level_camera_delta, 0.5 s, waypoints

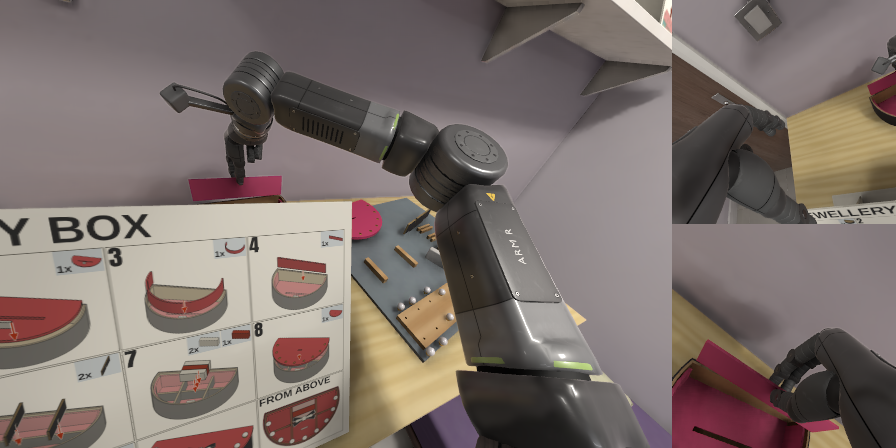R -168 253 460, -1 100 2, -47 -2 88, 0, tips 15 40 124, 24 54 126, 7 54 125, -10 42 58, -22 41 52. L -281 -18 137, 0 100 0, 60 0 -80, 96, tips 15 12 123, 23 -106 124, 6 -106 125, -10 -40 67, -21 -39 60. Base. Head -38 22. Camera 387, 12 59 80, 98 -20 0

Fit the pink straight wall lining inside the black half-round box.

R500505500504489504501t501508497i499496498m500496498r500500500l500500500 L501500500500500500500t500500500i499500500m500500500r500500500l500500500 B500500500
